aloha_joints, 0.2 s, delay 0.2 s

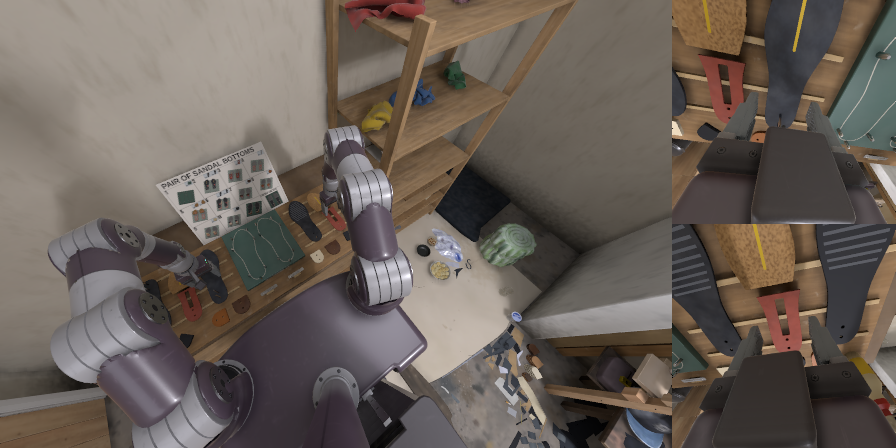R joints 21 60 24 73 2 24 -23, 471 -334 77, 0 0 -100, 2 -100 0, 67. L joints 4 55 26 81 -3 18 -1, 469 230 78, 0 1 -100, 1 -100 -1, 70. Torso joints 844. Base. Camera -5 -21 905, 41 -29 -86, -56 -83 1
[0.071, 0.964, 0.446, 1.415, -0.053, 0.316, -0.013, 0.74, 0.363, 1.048, 0.411, 1.269, 0.027, 0.419, -0.404, 0.71, 0.844, 0.000, 0.000, 0.000]

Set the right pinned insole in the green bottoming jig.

[0.071, 1.077, 0.448, 1.331, -0.035, 0.278, -0.030, 0.74, 0.364, 1.047, 0.411, 1.271, 0.027, 0.419, -0.405, 0.71, 0.844, 0.000, 0.000, 0.000]
